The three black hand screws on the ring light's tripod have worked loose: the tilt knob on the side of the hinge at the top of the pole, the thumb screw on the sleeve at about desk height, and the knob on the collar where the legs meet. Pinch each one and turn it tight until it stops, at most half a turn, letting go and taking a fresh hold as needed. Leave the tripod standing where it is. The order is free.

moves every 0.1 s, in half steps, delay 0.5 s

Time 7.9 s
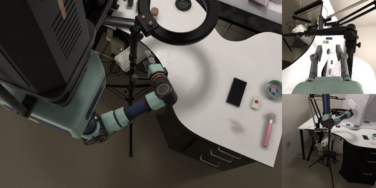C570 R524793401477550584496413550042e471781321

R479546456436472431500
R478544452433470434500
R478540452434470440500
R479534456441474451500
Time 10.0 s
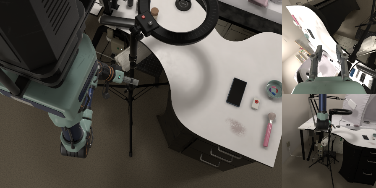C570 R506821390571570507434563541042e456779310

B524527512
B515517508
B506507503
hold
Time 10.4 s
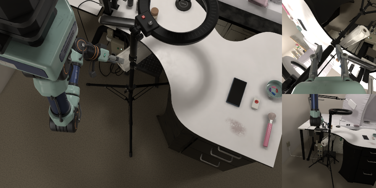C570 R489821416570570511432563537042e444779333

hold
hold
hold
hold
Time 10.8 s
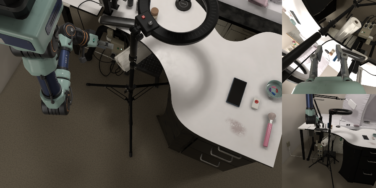C570 R478821432570570513430563535042e436779347

R500502500
R500506500
R500512500e500512500
R500518500e500522500
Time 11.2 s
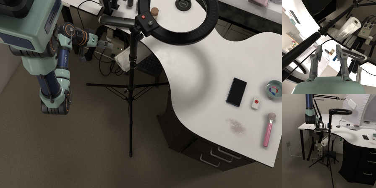C570 R478821431570570513430563535042e435779347

R500524500e500528500
R500530500e500532500
R500536500e500538500
R500542500e500540500
R500546500e500540500
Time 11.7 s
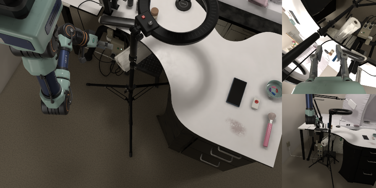C570 R478823432570570513430563535042e435780347

R500550500e500540500
R500548500e500542500
R500538500e500542500
R500540500e500542500
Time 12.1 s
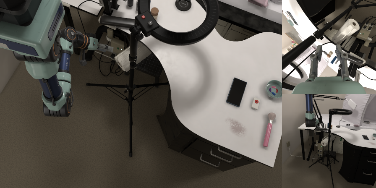C570 R478830432570570513430563535042e435787347

R500542500e500540500
R500540500e500540500
R500540500e500540500
R500540500e500542500
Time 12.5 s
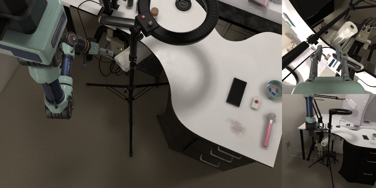C570 R478841432570570513430563535042e435796347

R500540500e500542500
R500542500e500542500
R500542500e500542500
R500538500e500540500
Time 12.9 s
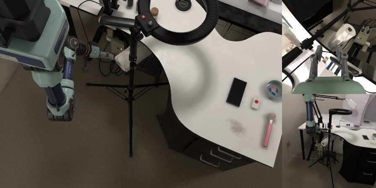C570 R478850432570570513430563535042e435805347

R500542500e500542500
R500540500e500540500
R500540500e500542500
R500538500e500542500
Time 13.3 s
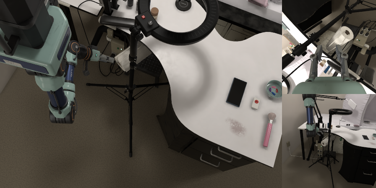C570 R478859431570570513430563535042e435814347

R500542500e500542500
R500542500e500540500
R500540500e500540500
R500542500e500540500
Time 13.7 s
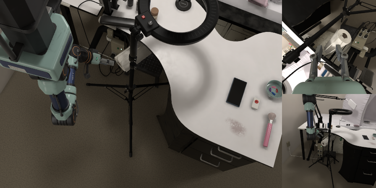C570 R478868431570570513430563535042e435823347

R500542500e500542500
R500542500e500542500
R500540500e500542500
R500540500e500540500
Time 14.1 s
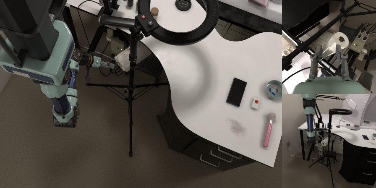C570 R478877431570570513430563535042e435832347

R500542500e500540500
R500538500e500540500
R500536500e500540500
R500540500e500542500
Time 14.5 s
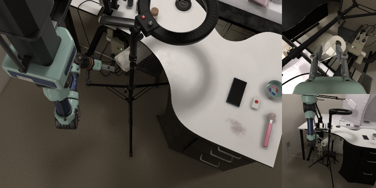C570 R478887431570570513430563535042e435842347

R500542500e500542500
R500544500e500542500
R500542500e500540500
R500538500e500540500
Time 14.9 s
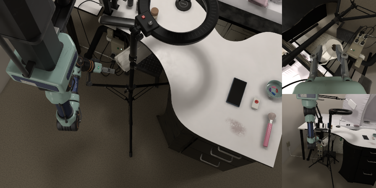C570 R478895432570570513430563535042e435850347

R500540500e500540500
R500542500e500542500
R500540500e500540500
R500536500e500540500
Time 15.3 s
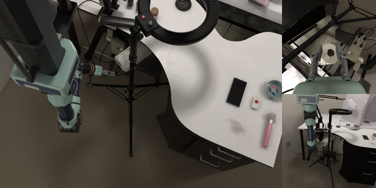C570 R478905431570570513430563535042e435860347

R500530500e500540500
R500524500e500536500
R500520500e500524500
R500512500e500512500
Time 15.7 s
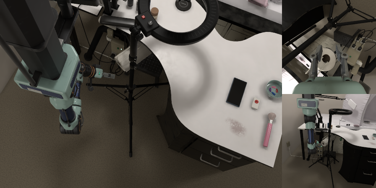C570 R478913431570570513430563535042e435869347

R500506500
hold
hold
hold
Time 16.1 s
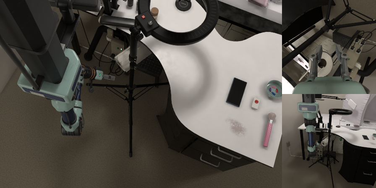C570 R478920431570570513430563535042e435877347

R500504500
R500516500e500516500
R500532500e500534500
R500546500e500544500
R500554500e500544500
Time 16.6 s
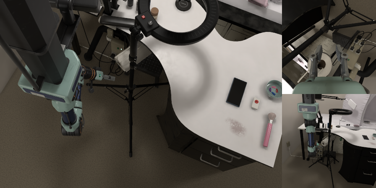C570 R478921431570570513430563535042e435879347

R500550500e500542500
R500544500e500542500
R500536500e500540500
R500526500e500540500
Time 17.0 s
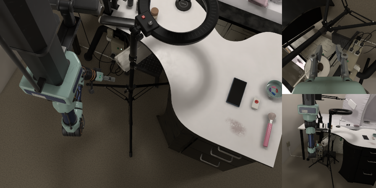C570 R478926431570570513430563535042e435882347

hold
hold
hold
hold
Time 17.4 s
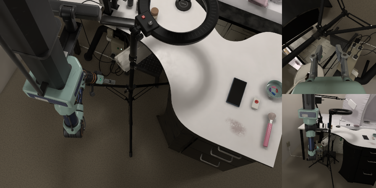C570 R478937431570570513430563535042e435892347

R500502500
R500502502496500498483
R504506504485496494500
R511512507469492489500
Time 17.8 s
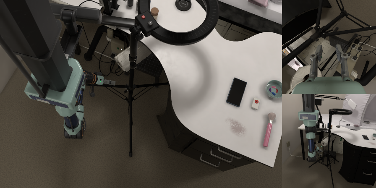C570 R478939431570570513430563535042e435897347

R517518508446488482500
R521520512429484478500
R524518515415482477500
R524514513411484480500
R523512511409486482500
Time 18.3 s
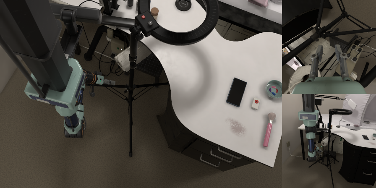C570 R478939432571569511431566531033e435897349

R523510510412486486500
R523508508414488489500
R524508501417490491500
R528506499419492493500
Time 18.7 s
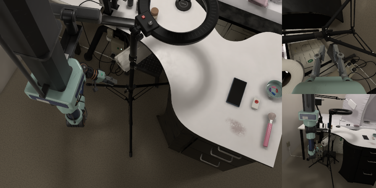C570 R483943434581557487442580485025e436899366

R531504492423494496500
R535502488436496499500
R538502484452496501500
R534502484474498503500
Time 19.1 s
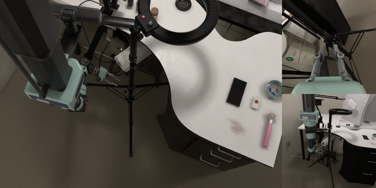C570 R488945436589529466455557431025e436897386

R529502487
R519502492
R511500495
hold
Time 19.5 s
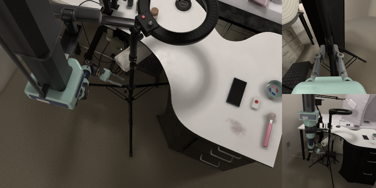C570 R495946435592504461461511409025e438892402

hold
hold
R500502500500500500476
hold
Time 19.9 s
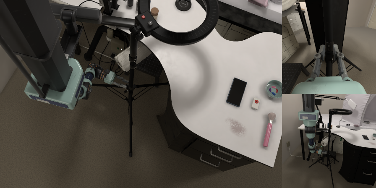C570 R502946433592500461461500408025e441892401

R500500500
hold
hold
hold
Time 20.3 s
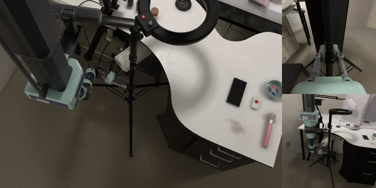C570 R502946432592500461461500408025e441893400

hold
R500500500521500492500
R500500500552500478500
R500500500577500467500
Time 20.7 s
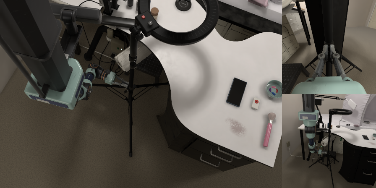C570 R502946432592500461461500408006e441893400

R500500500592500462500
R500500500598500459500
R500500500600500457500
R500500498600500457500
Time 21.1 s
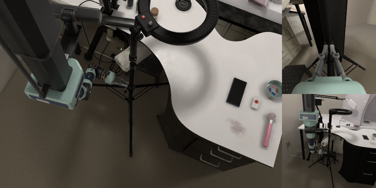C570 R502946432592500461462513409005e441893400

R500502498604500456500
R500502498602500457500
R498502498602500459500
R498502498602500459500
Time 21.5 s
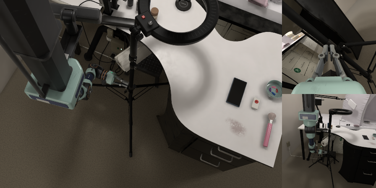C570 R503946432592500461475577441005e441893400

R500504498602500459500
R500504498600498459500
R500504498596498461500
R500504498583498467500
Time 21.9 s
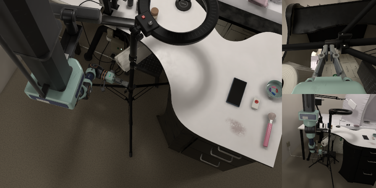C570 R503946432592499461507599514005e441892401

R500506500567498472500
R500506500552500480500
R500506500535500486500
R500506500525498491500
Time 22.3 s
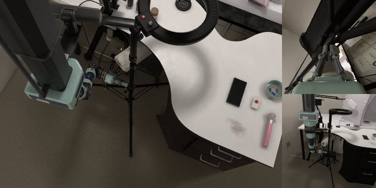C570 R502946432592499461533556576005e441892401

R500506500519498494500
R500506500517500494500
R500500500500500500500
hold
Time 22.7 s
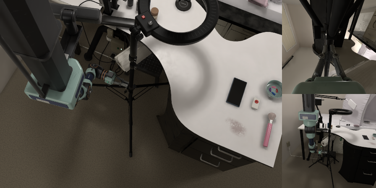C570 R502946432592499461539508592005e441893401

hold
hold
hold
R500500500502500500520
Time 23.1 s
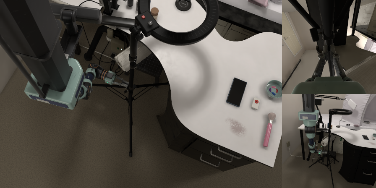C570 R502946432592499461539495592006e441892401

hold
hold
R500500500500500500500
hold
R491500505
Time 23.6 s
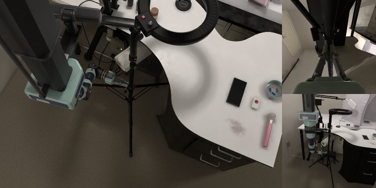C570 R502946432592499461539499592005e441893401

R481500508
R467500510480494502500
R458500507452486505500
R459500496428478504500
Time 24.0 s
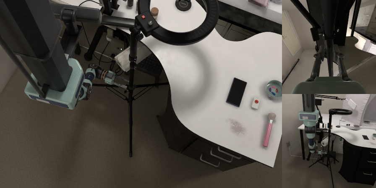C570 R502946432592499461539498592026e441893400

R466502488413470498500
R470502481405466492500
R471504477402468487500
R475506477403470481500
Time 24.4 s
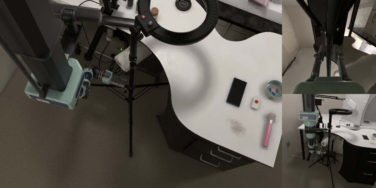C570 R497945434594496465535509593026e439892402

R479506476401472475500
R483508474404478470500
R487512471404484468500
R491516475406488466500
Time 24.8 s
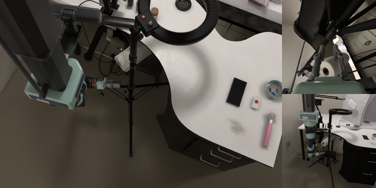C570 R489946431598480495518566573026e435896391

R495520474402492465500
R501522476401498463500
R510524479403502462500
R519524486405506464500
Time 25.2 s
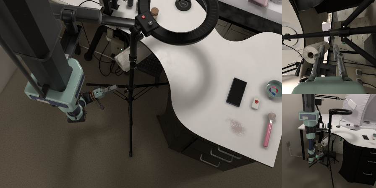C570 R485948426591472531525596514026e436899370

R529524489406510466500
R540520496416510471500
R549512505437510479500
R550506515460508486500
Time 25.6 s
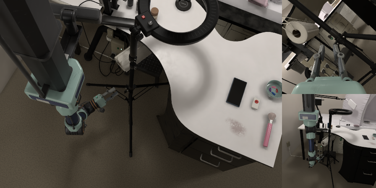C570 R485952421582480553549571449026e436898352

R540502520
R528500515
R517500508
R509500505
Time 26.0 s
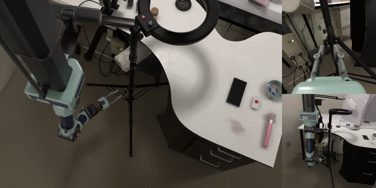C570 R492957419583497555555512417026e429896345

hold
hold
R500500498
R500500498498500500474
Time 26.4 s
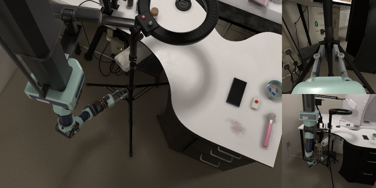C570 R499957422585499553553500415026e426897351

hold
hold
hold
hold
hold
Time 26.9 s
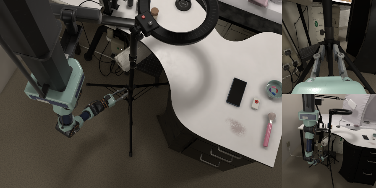C570 R500957423585500553553501415026e426897352

R500500502502500500500
R500500502522500514500
R500500502550500531500
R500500502574500546500
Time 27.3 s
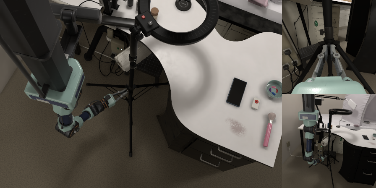C570 R500957423585500553553500415008e426897351

R500500502586500553500
R500500500591500556500
R500500500595500558500
R500500500595500558500
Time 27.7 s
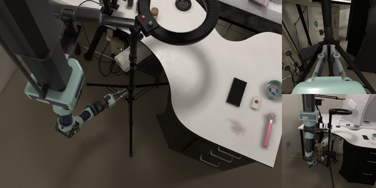C570 R500957423585500553553508415008e426897351

R500500500593500558500
R500500500593500560500
R500500500595500560500
R500500500593500558500
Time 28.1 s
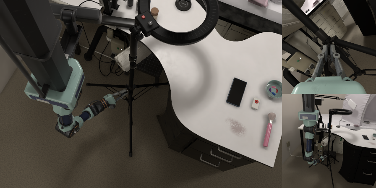C570 R500957423585500553537572441008e426897351

R500500500593500558500
R500500500591500558500
R500500500587498555500
R500502500576500546500
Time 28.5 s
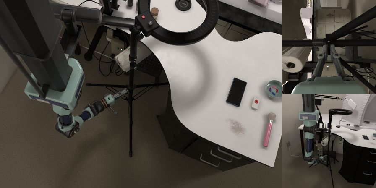C570 R500957423585500553496600506008e426897352

R500502502562500537500
R500502502543498527500
R500502502530498519500
R500502502522500514500
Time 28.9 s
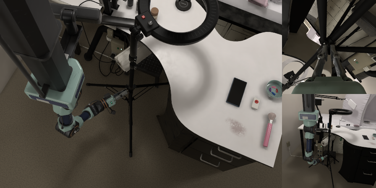C570 R500957423585500553458561567008e426897351

R500502502517500512500
R500502502515500510500
R500500502498500500500
R500500502494500497500
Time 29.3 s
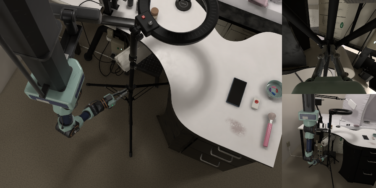C570 R500957423585500553447511584008e426897352

hold
hold
hold
R500500502502500500540
